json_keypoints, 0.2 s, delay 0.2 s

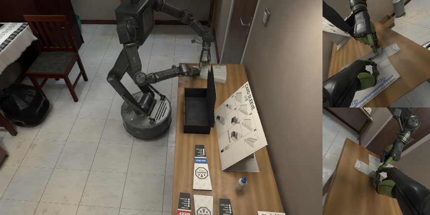R 469 -96 812, 17 13 -98, 28 94 17, 0, tips 33 78 94, 29 112 120, 5 40 64, -10 37 59, -22 37 54. L 501 68 820, -4 16 -99, -17 97 16, 0, tips 33 -78 95, 29 -110 122, 5 -40 64, -10 -38 59, -22 -38 54. Base. Camera 666 -1369 1901, -23 63 -74, 95 31 -3
{"right": {"points": [449.1, -111.5, 929.1, 466.1, -105.8, 810.0, 471.7, -86.9, 813.4], "thumb": [33.1, 77.9, 94.3], "index": [28.8, 111.9, 120.0], "middle": [5.3, 39.8, 63.5], "ring": [-9.7, 37.5, 58.9], "little": [-22.2, 37.3, 54.2]}, "left": {"points": [506.1, 48.9, 938.2, 499.7, 77.7, 821.4, 503.1, 58.2, 818.1], "thumb": [32.8, -77.9, 94.5], "index": [28.7, -109.9, 121.6], "middle": [5.4, -40.5, 63.7], "ring": [-10.1, -37.6, 58.9], "little": [-22.2, -37.6, 54.3]}, "base": [0.0, 0.0, 0.000]}

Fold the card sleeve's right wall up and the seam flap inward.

{"right": {"points": [449.8, -111.5, 928.1, 466.6, -106.2, 808.9, 472.1, -87.3, 812.2], "thumb": [33.3, 78.0, 95.0], "index": [28.8, 106.8, 122.3], "ring": [-9.7, 37.5, 58.8], "little": [-22.1, 37.5, 54.3]}, "left": {"points": [506.1, 47.2, 927.4, 499.1, 81.2, 812.1, 502.6, 61.9, 808.0], "index": [24.8, -105.5, 122.6], "middle": [5.4, -40.5, 63.6], "ring": [-10.1, -37.7, 58.7], "little": [-22.0, -37.6, 54.3]}, "base": [0.0, -0.1, 0.000]}
